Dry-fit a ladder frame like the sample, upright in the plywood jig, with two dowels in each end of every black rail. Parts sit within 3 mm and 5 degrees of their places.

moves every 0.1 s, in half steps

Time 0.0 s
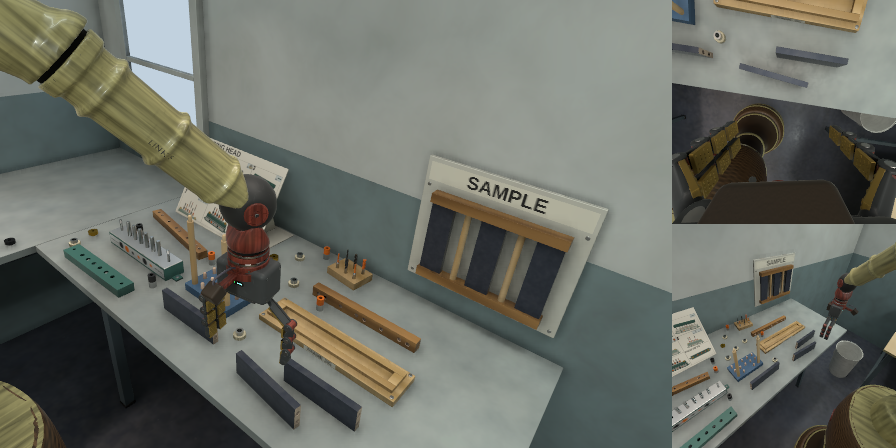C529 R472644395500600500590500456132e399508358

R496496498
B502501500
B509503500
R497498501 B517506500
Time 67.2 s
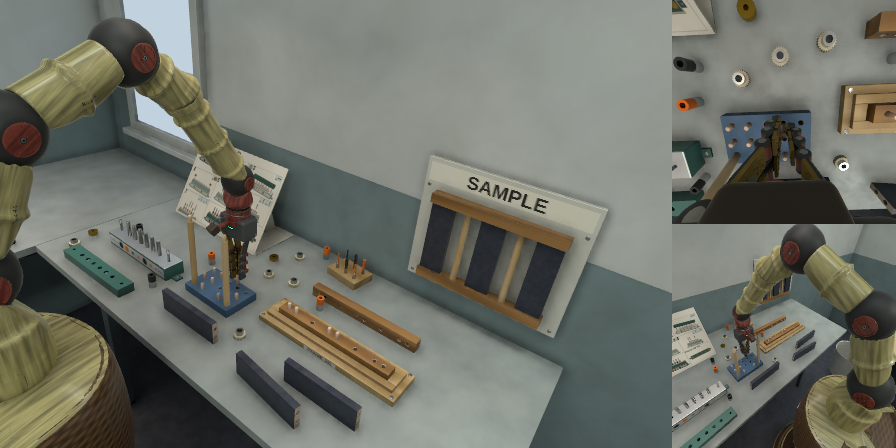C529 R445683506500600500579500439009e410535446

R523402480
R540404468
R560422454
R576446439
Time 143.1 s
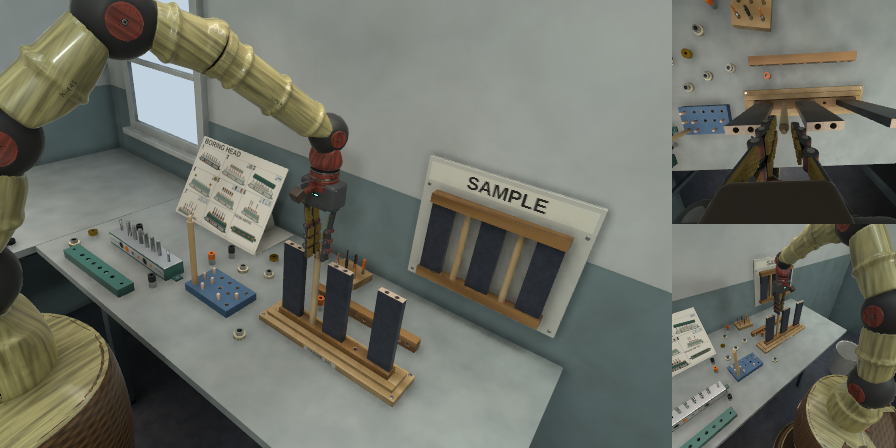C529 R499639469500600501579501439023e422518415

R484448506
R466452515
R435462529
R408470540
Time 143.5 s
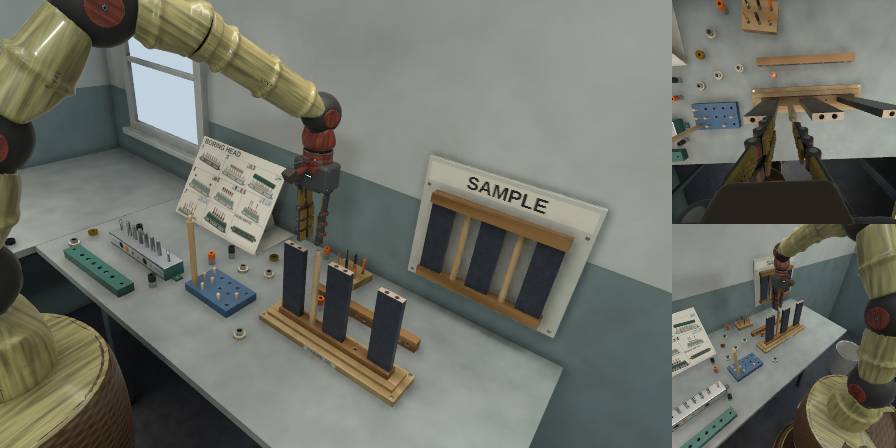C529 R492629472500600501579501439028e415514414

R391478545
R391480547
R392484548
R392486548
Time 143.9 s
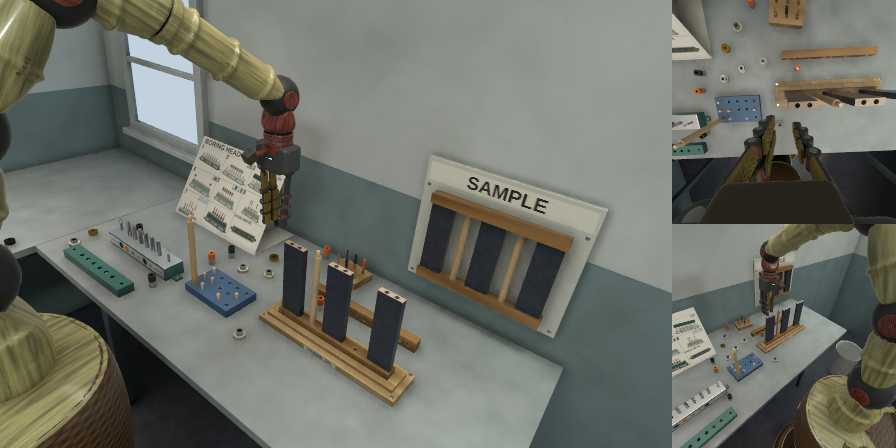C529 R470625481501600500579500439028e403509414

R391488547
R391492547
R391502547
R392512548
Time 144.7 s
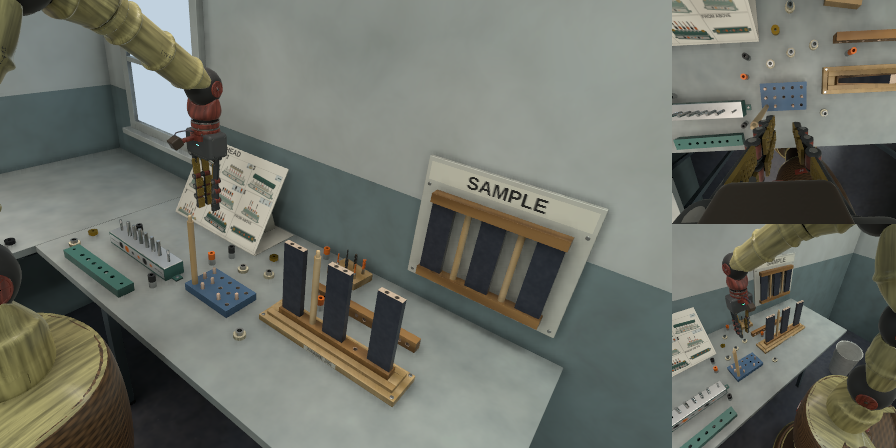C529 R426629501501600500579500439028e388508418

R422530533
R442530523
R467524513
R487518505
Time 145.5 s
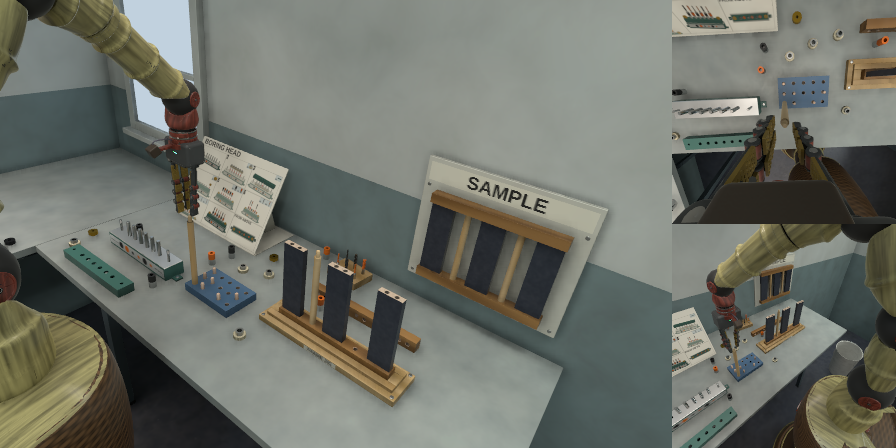C529 R413637507500600500579500439028e385510423

hold
hold
hold
R504496495
R505498494
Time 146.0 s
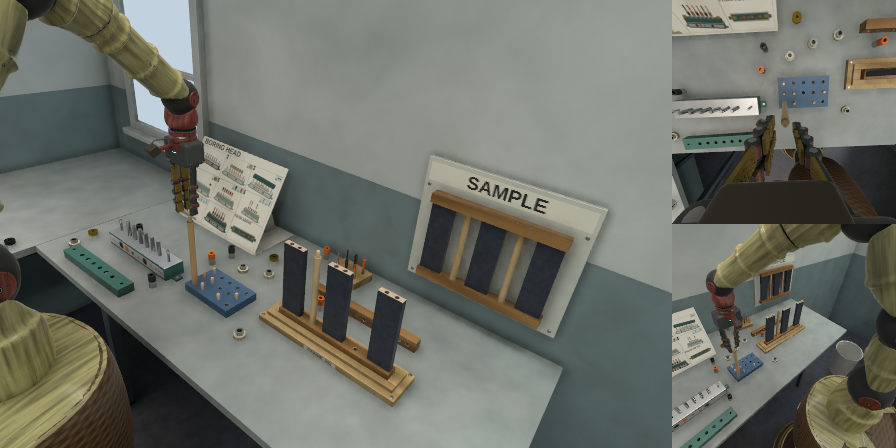C529 R413637507500600500579500439028e385510423

R504498495
hold
hold
hold
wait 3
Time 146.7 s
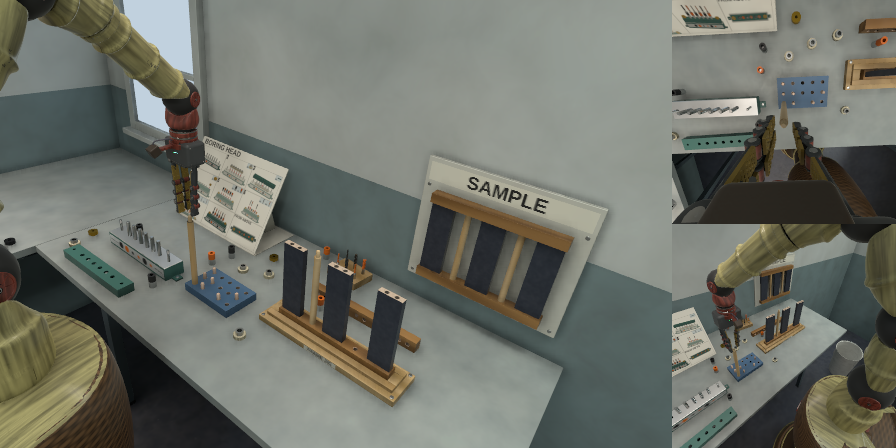C529 R414637507500600500579500439028e385510423

R502514496
R502534496
R500546496
R501540498
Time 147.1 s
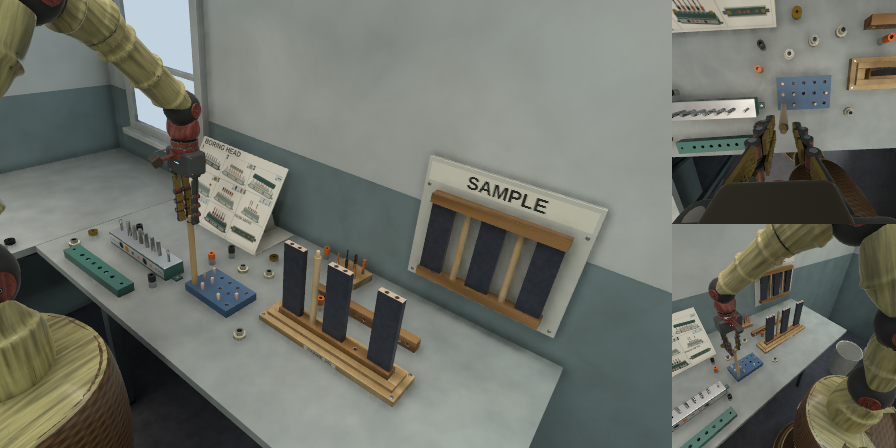C529 R414645507500600500579500439028e386512426

R500530496
R500520496
R500508496
hold
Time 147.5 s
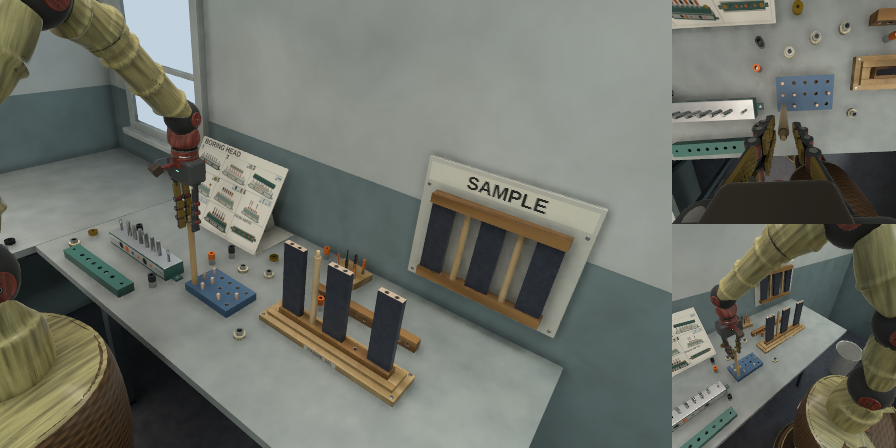C529 R413649507500600500579500439028e387513428

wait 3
R502498496500500500472
hold
hold
R501496498
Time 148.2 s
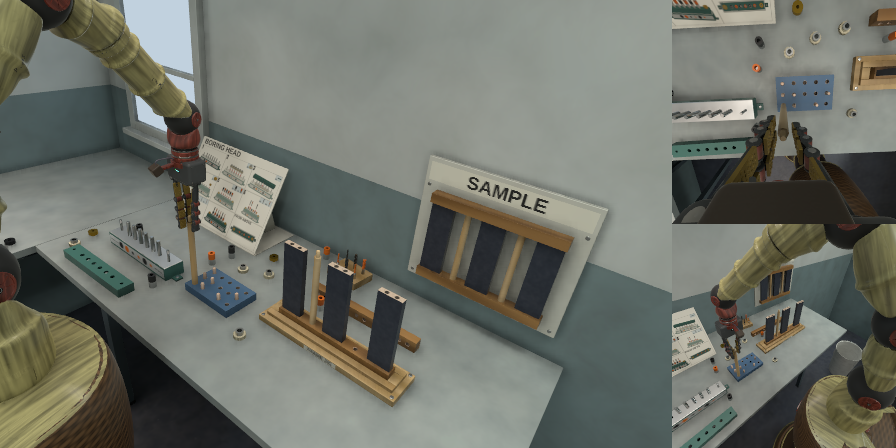C529 R414649507500600500579500439022e387513428

hold
hold
hold
hold
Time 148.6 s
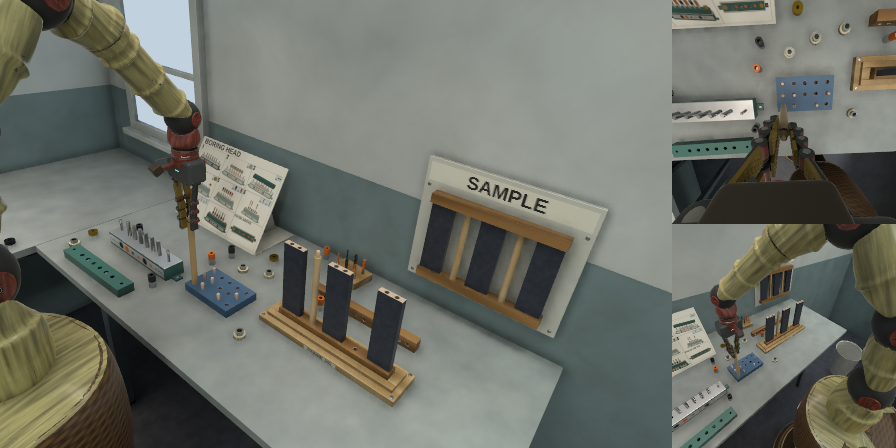C529 R414649507500600500579500439015e387514428

hold
hold
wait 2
R502478496
R502456496
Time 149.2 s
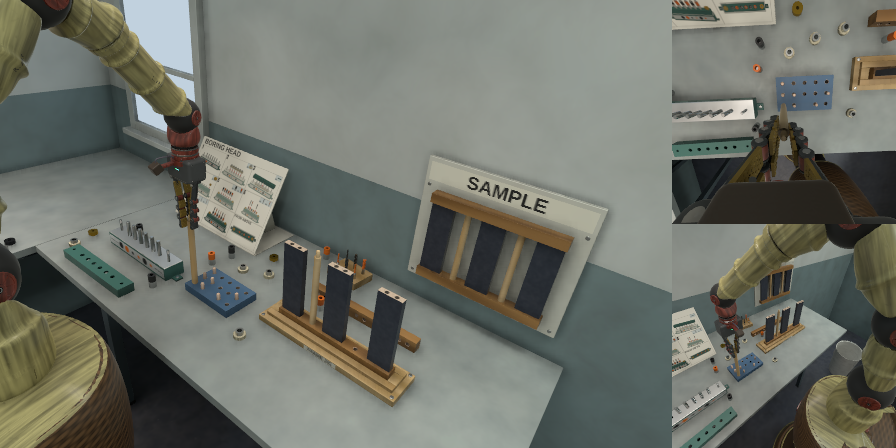C529 R414648507500600500579500439015e387513428

R509438491
R522434482
R551436464
R575444450
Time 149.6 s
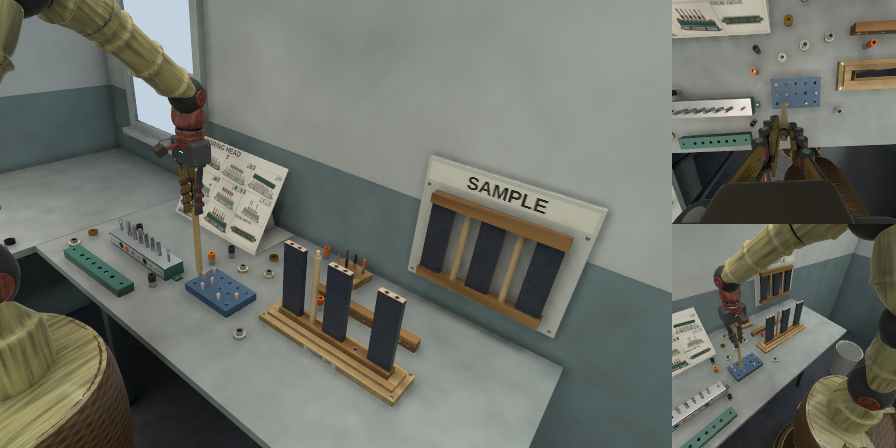C529 R418635504500600501579500439015e386509420

R592460438
R598472434
R599482432
R600488431
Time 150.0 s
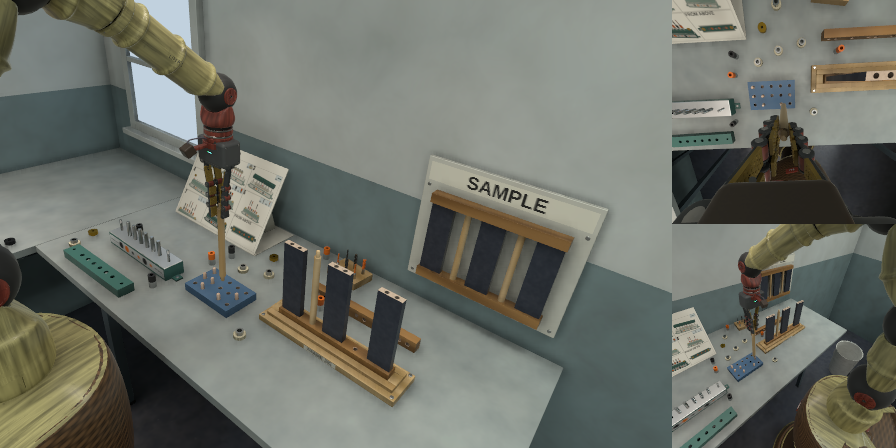C529 R438629491499600501579501439015e391507413

R600492431
R600494431
R600494431
R601494429
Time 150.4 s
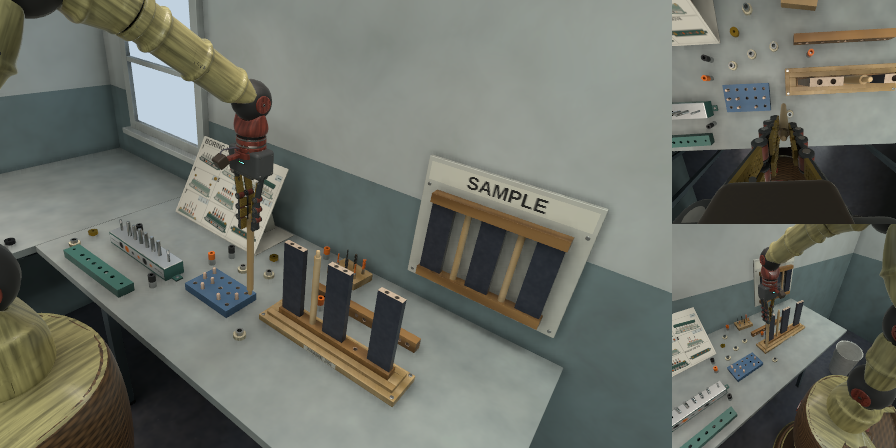C529 R461628476499600501579501439015e397507409

R601494429
R598494430
R597490429
R595490428
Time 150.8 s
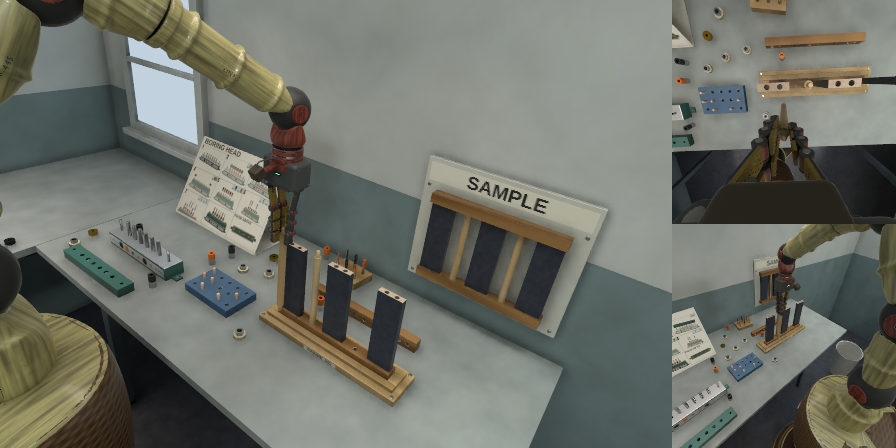C529 R482627461499600501579501439015e405509406

R596488426
R597488429
R601494438
R605504453
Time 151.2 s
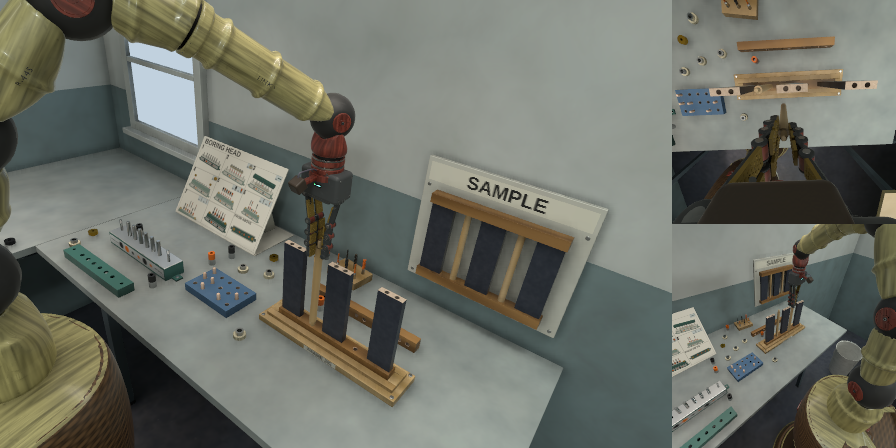C529 R502625448499600501579501439015e415512404

R607522476
R602534496
R586542506
R565540509
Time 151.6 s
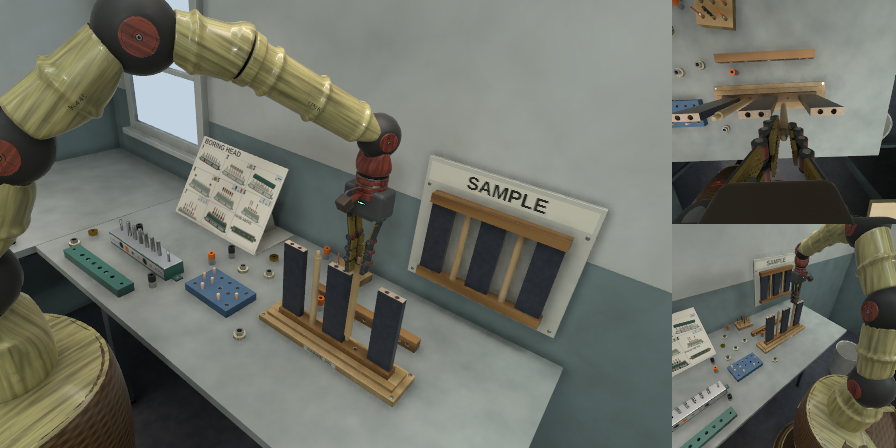C529 R523633447499600500579501439015e432521408

R536534504502500496500
R514524502
R500514500
R497504501
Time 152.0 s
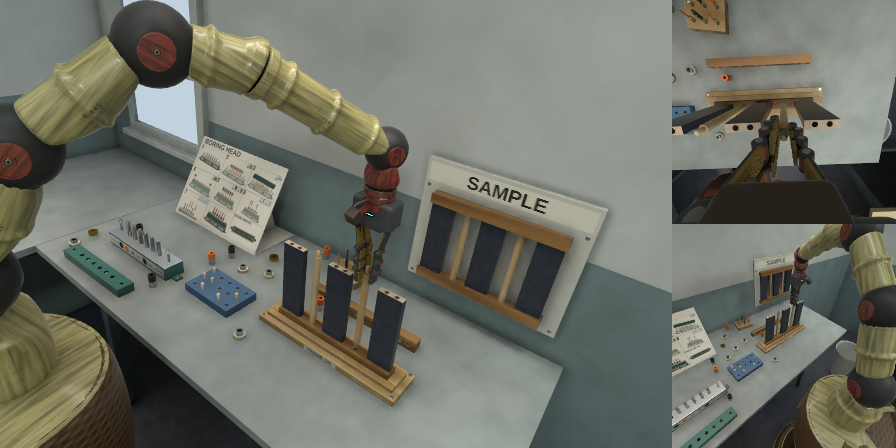C529 R526638447500600501579500439015e436525409

hold
hold
hold
hold
R494494499
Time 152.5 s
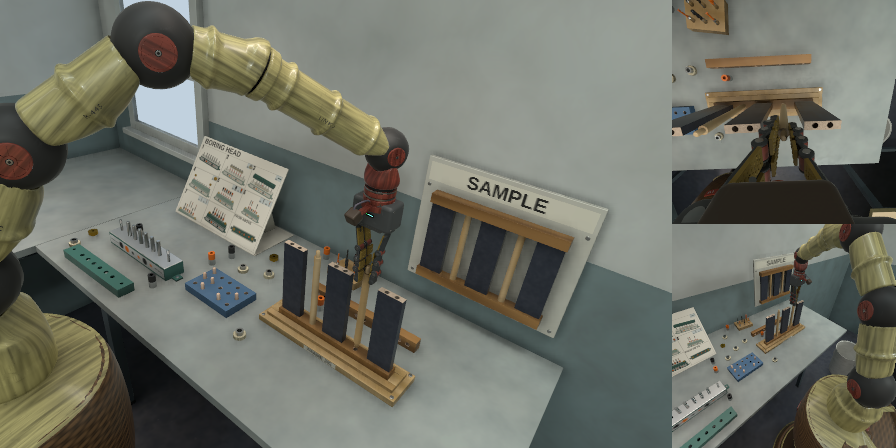C529 R526638448500600501579500439015e437526409

R493494501
hold
hold
hold
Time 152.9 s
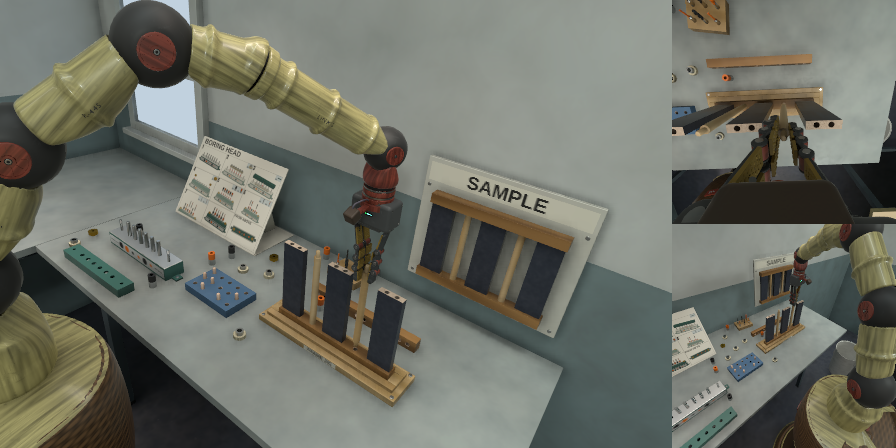C529 R526638448500600501579500439015e436525409

R496496498
hold
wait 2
R496498498
R499502497
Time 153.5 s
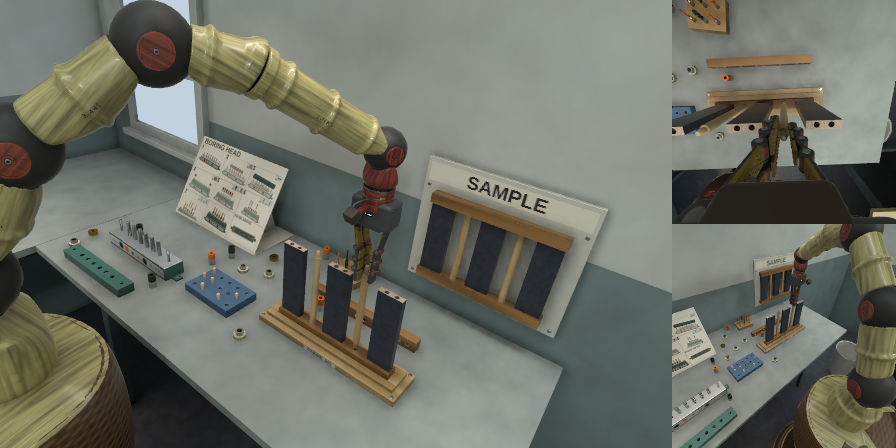C529 R526638448500600501579500439015e436525409

R499506497
R499508497
R496506498
R496504498
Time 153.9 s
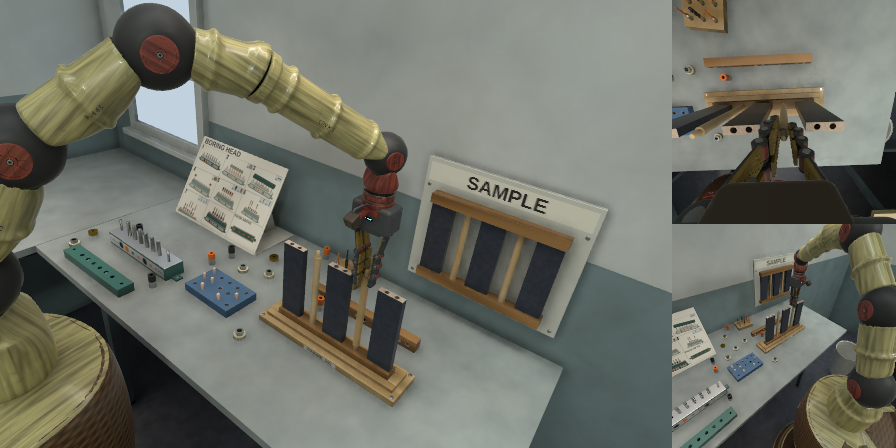C529 R526640447500600501579500439015e437526409

R496504500
R496506498
R498506499
R498506499
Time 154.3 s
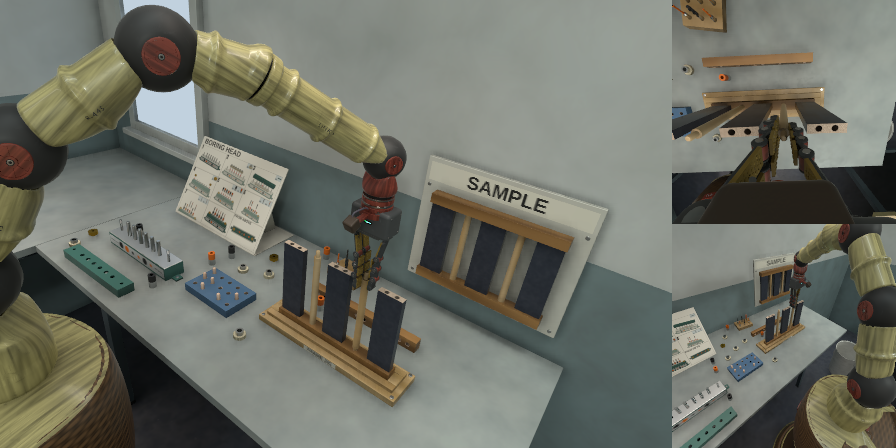C529 R526642448500600501579500439015e438527409

R498506499
R496506498
R496504498
hold
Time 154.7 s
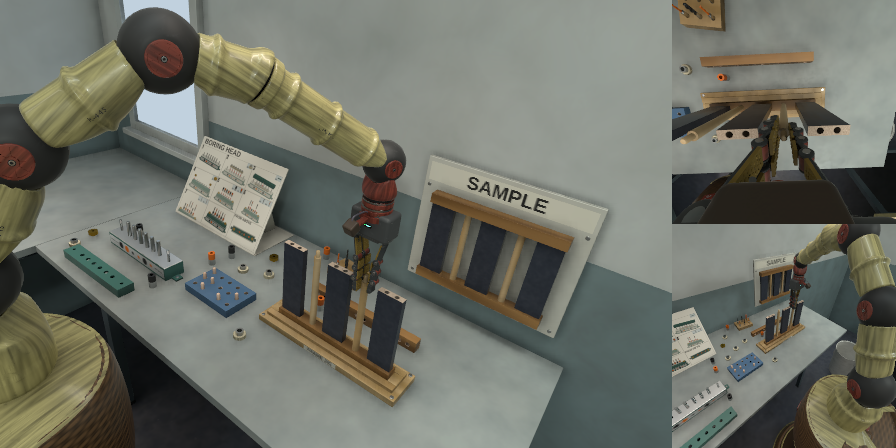C529 R526644447500600501579500439015e438527410

hold
hold
R496496498500500500510
R496496498500500500508
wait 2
R497496501
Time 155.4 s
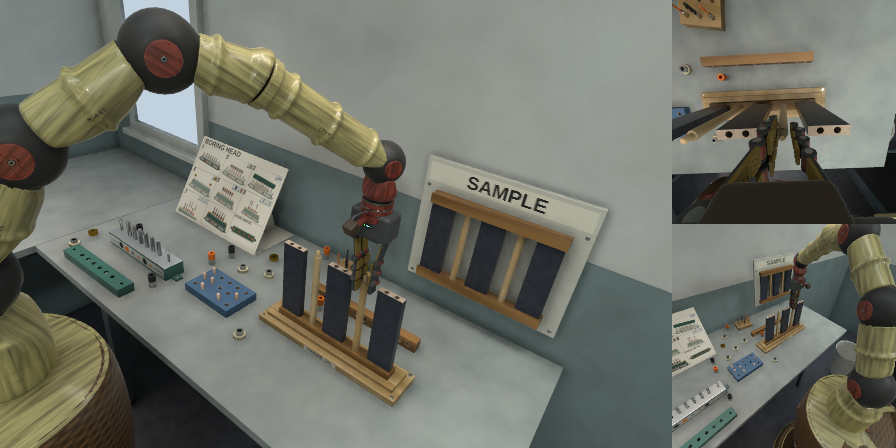C529 R526644447500600501579500439023e438527410

hold
hold
R496496498
hold
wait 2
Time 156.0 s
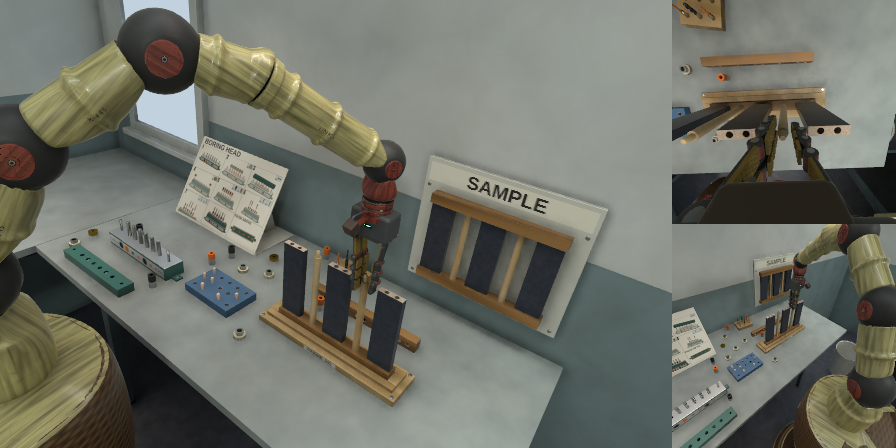C529 R526644448500600501579500439023e438528410

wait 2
R498478499
R496460498
R496448498
R494450499
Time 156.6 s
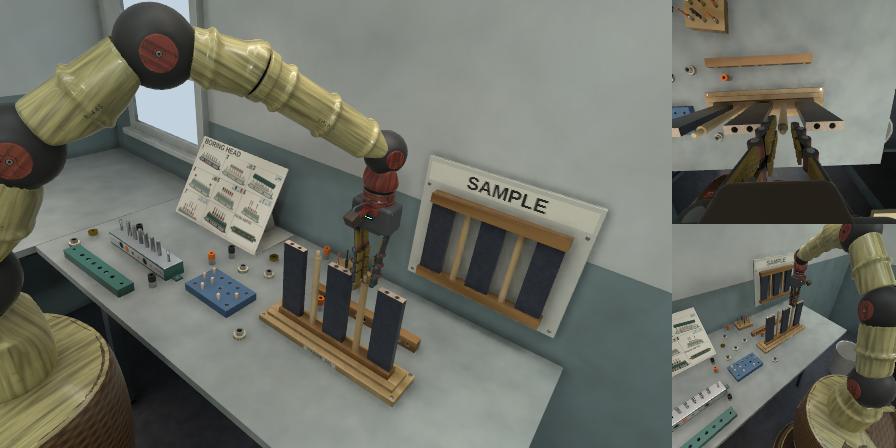C529 R526638447500600501579500439023e436525409

R488452503
R474460508
R445478518
R416498526
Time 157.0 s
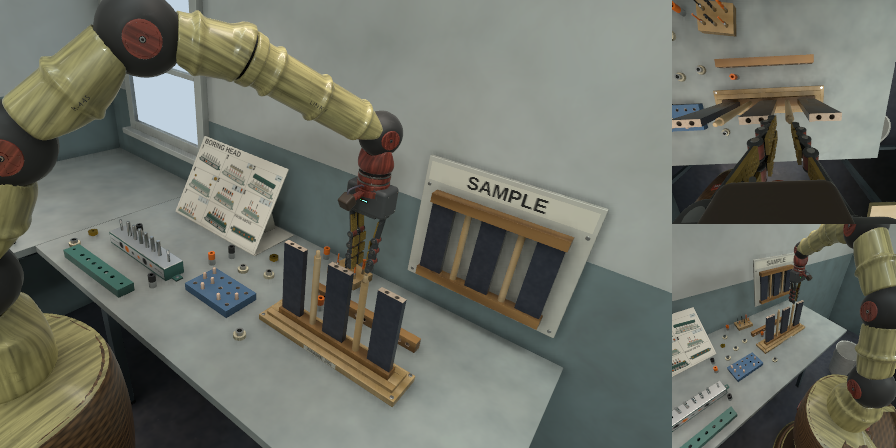C529 R521631449500600501579500439023e431521408

R398514533
R393520533
R397528534
R400532536
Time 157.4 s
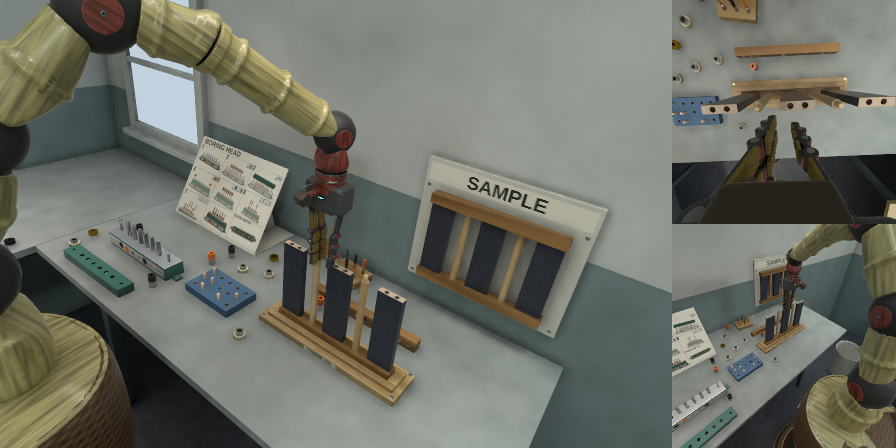C529 R500636456501600500579500439023e419516409

R405538541
R407542546
R413552551
R422556556
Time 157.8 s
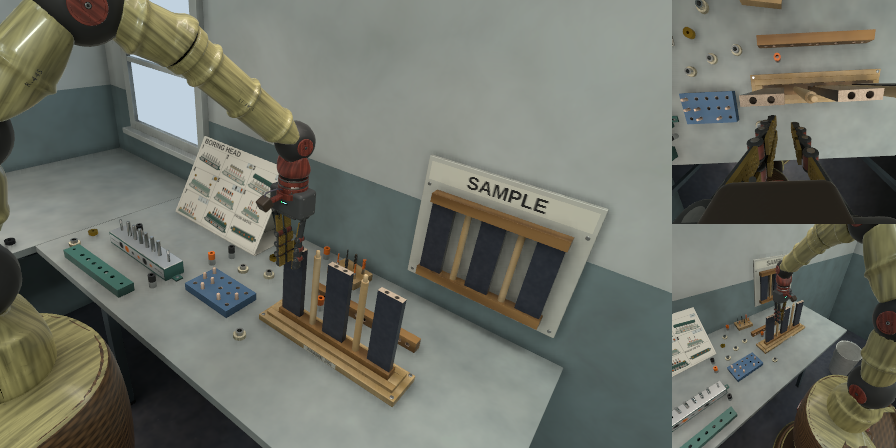C529 R483644465501600500579500439023e412515413

R429562559
R431564560
R430566557
R430562557
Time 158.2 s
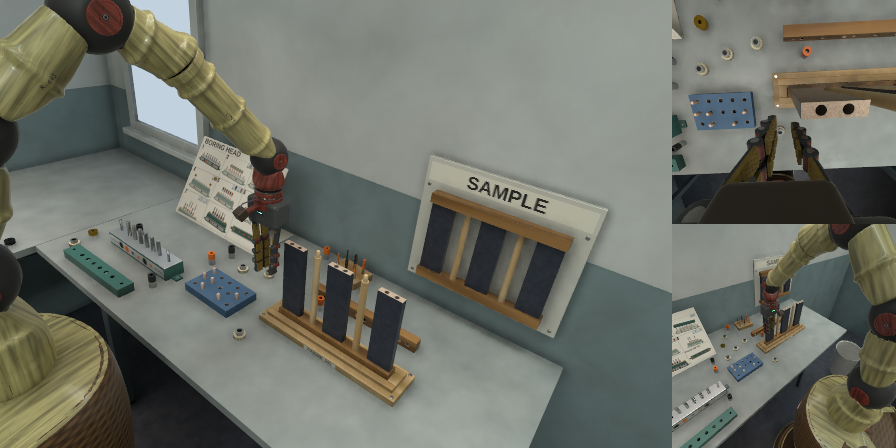C529 R467659478500600500579500439023e411519422

R429562555
R429562555
R434564550
R442568543
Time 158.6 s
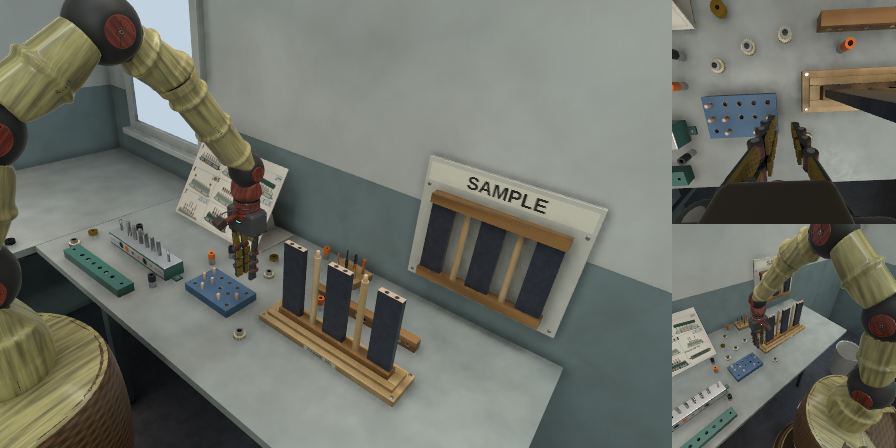C529 R452673490500600500579500439023e410525433

R459564529
R477556516
R491538505
R497524501
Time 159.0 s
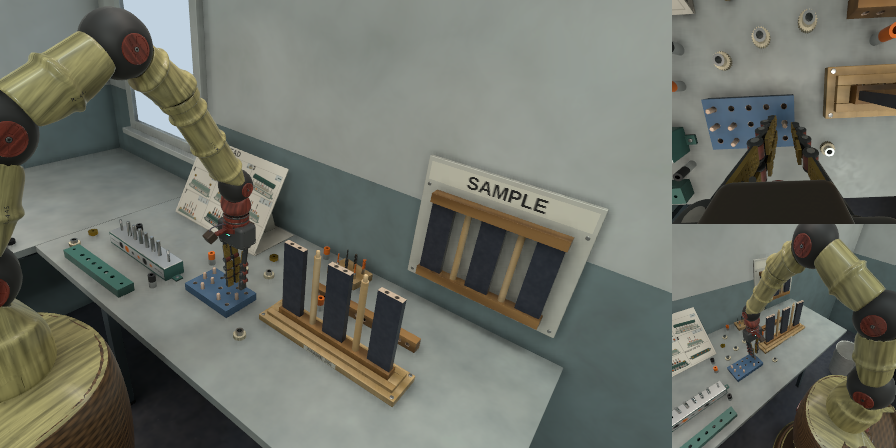C529 R446685494500600500579500439023e410532440

R499510497
hold
hold
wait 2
R503498499
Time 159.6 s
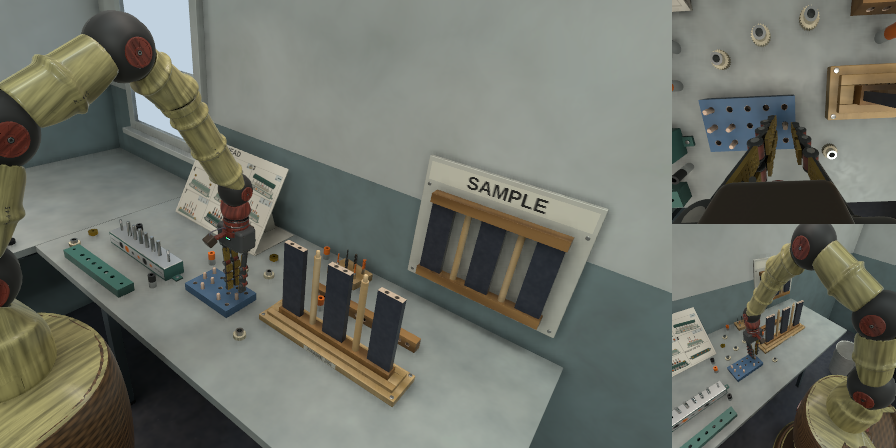C529 R446686494500600501579500439023e411532441

hold
hold
hold
hold
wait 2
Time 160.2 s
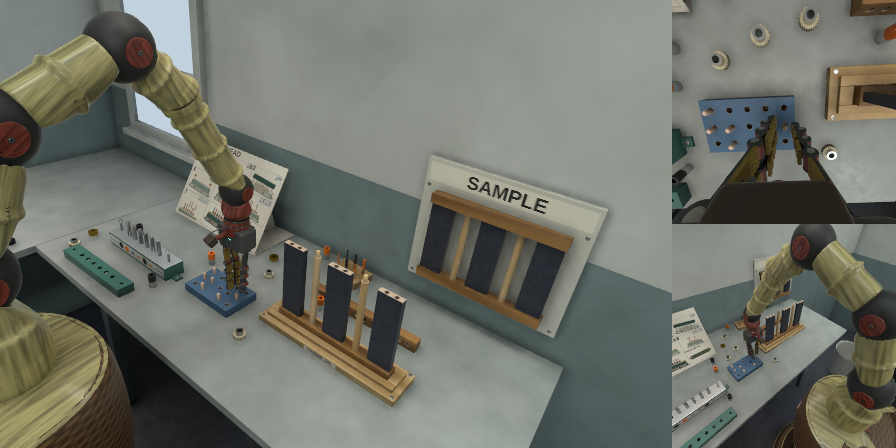C529 R446686494500600501579500439023e411533441

R502512496
R502526496
R500530496
R499520497
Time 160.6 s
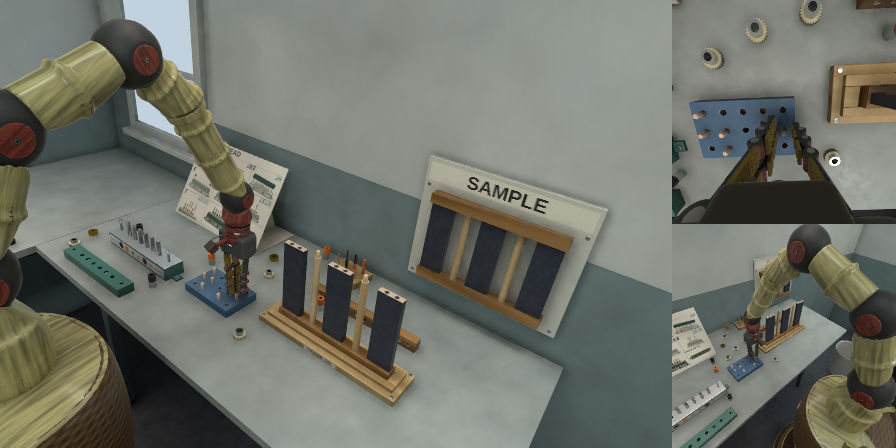C529 R447692494500600500579500439023e413535443

R499508497
hold
hold
hold
R498498499500500500484
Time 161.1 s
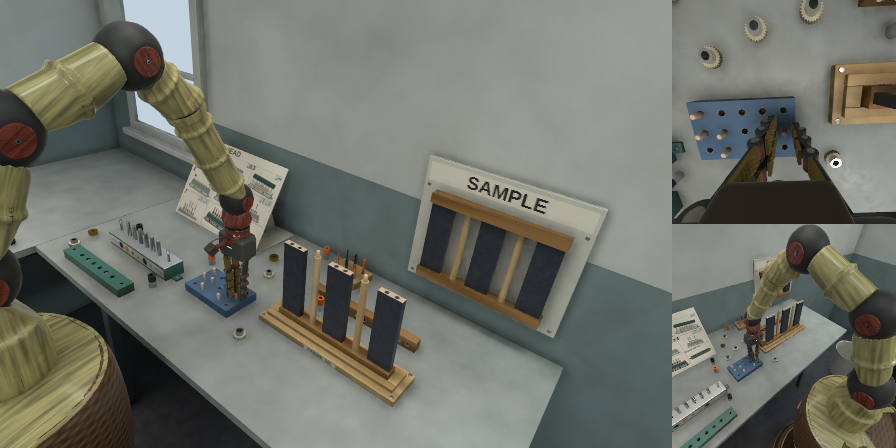C529 R447692494500600501579500439023e413536443

hold
hold
hold
hold
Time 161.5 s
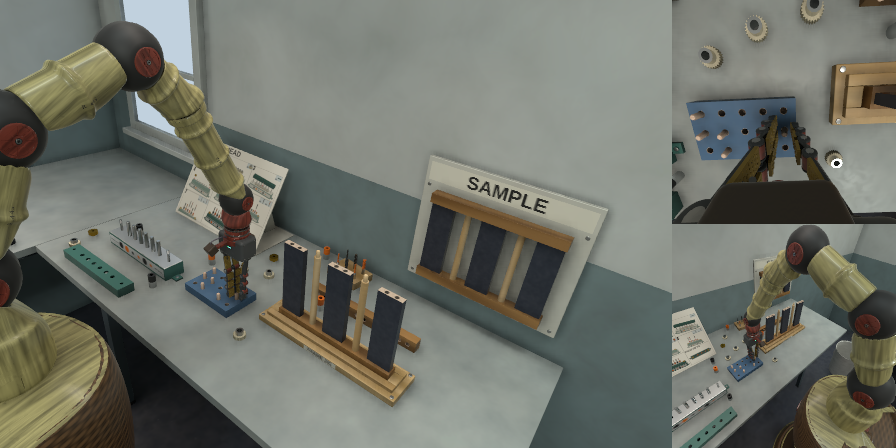C529 R446693494500600501579500439018e413536443

hold
hold
hold
hold
hold
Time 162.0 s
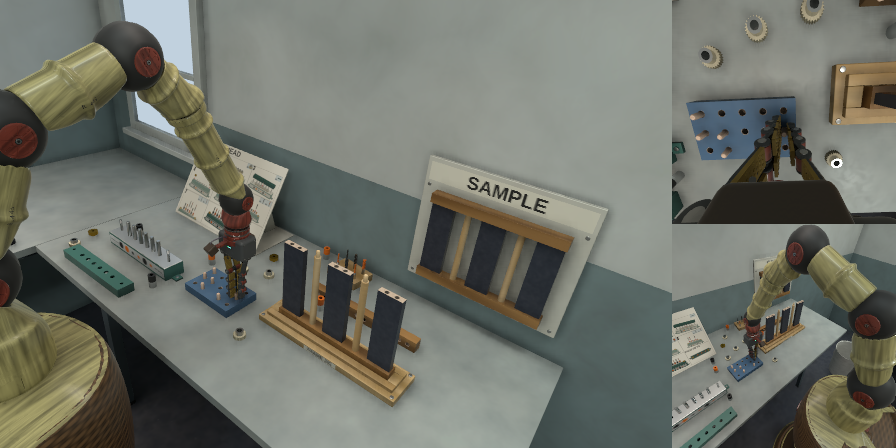C529 R446693494500600501579500439009e413536443

R501478498
R501456498
R508428497
R513414491
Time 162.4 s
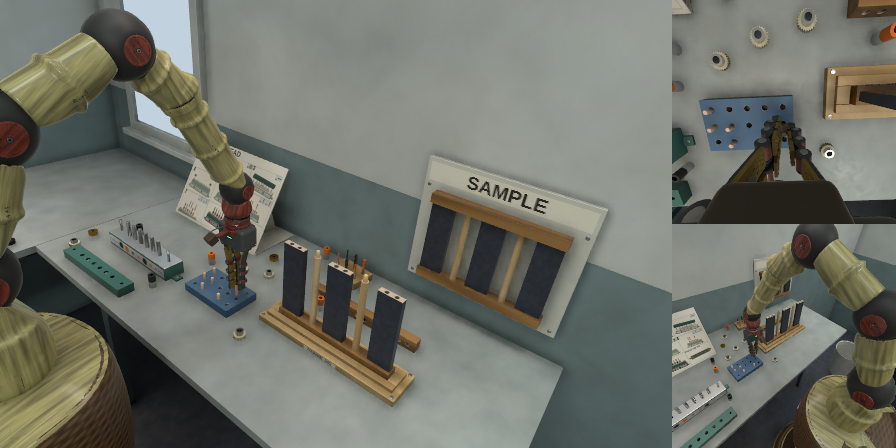C529 R447683494500600501579500439009e411532440

R530400488
R544396483
R553392481
R555392478
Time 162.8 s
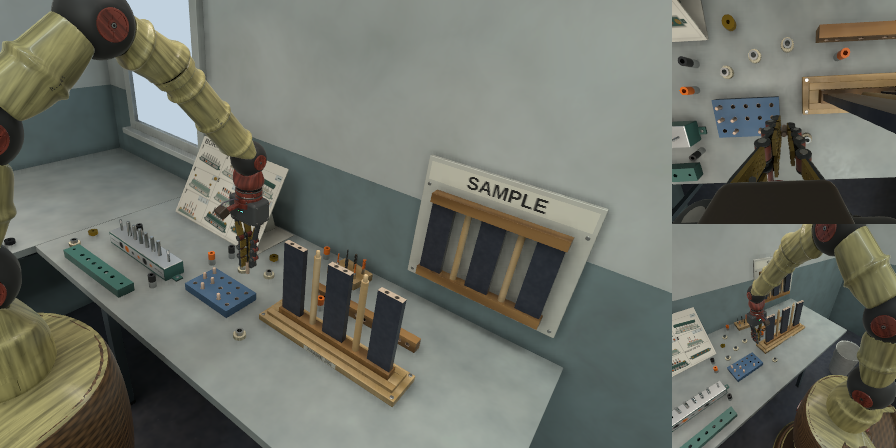C529 R456662491500600501579501439009e408522430

R553392477
R553392477
R559396475
R564402473
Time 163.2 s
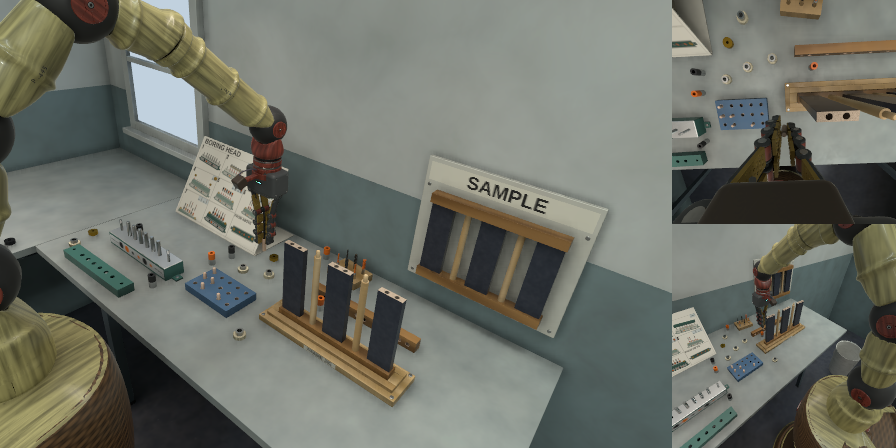C529 R468640486500600501579501439009e407515420

R577416469
R584434465
R583462467
R571486472
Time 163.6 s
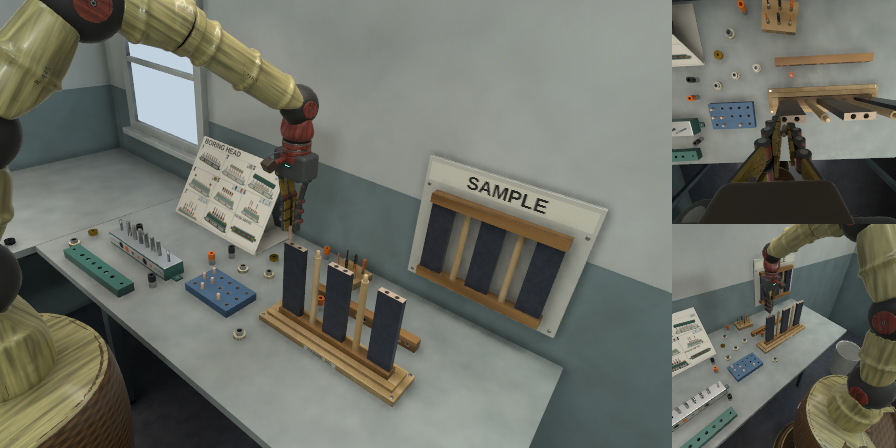C529 R485629480500600501579501439009e411514417

R544508482
R520514490
R503510495
R496502498
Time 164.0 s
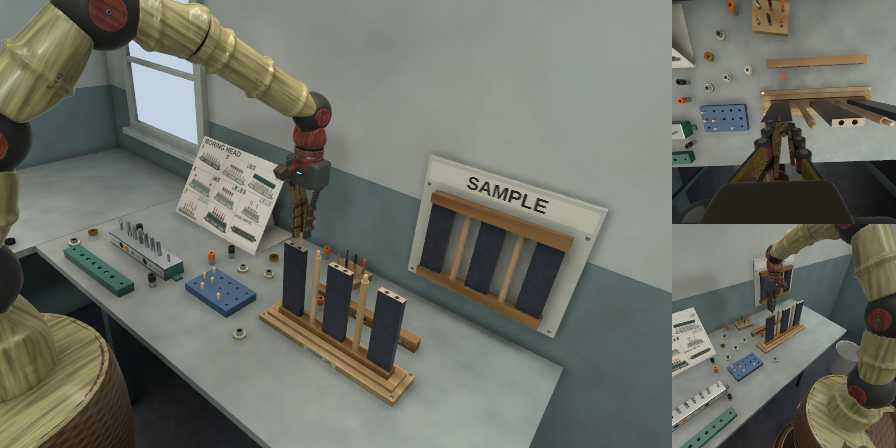C529 R489632478500600501579501439009e415516417

hold
hold
hold
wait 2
R496496500
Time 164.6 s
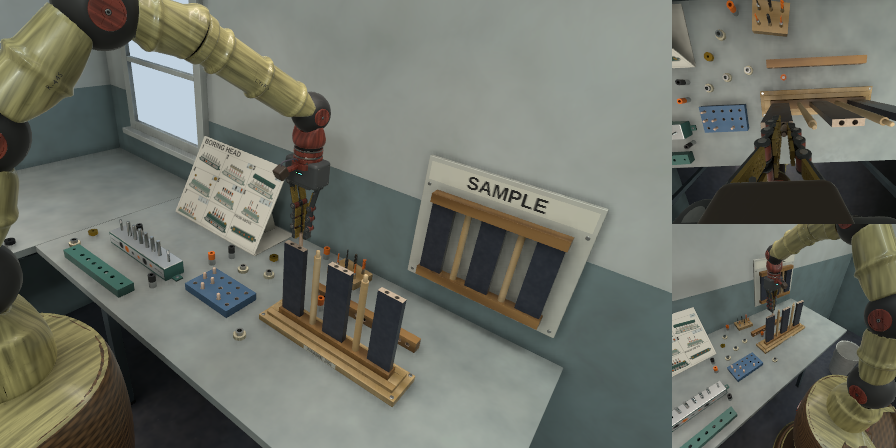C529 R489632478500600501579500439009e415516417

hold
hold
R496496498
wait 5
R498500499
R496504498
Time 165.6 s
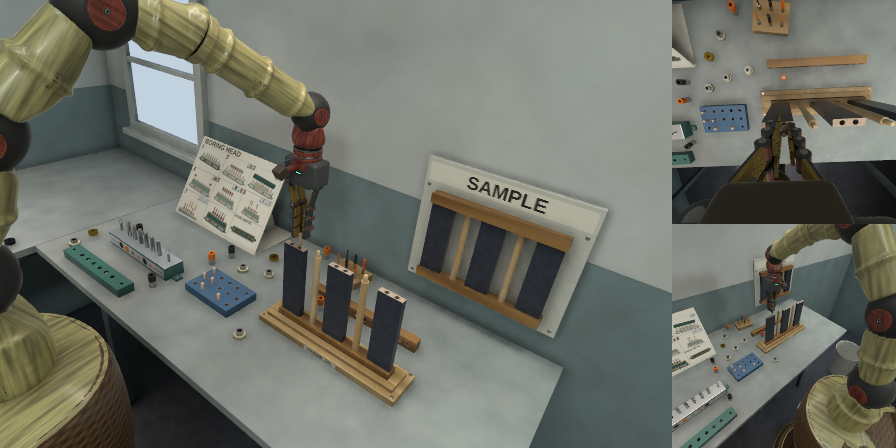C529 R489632478500600501579500439009e415516417

R496506498
R496506498
R498508499
R498508499
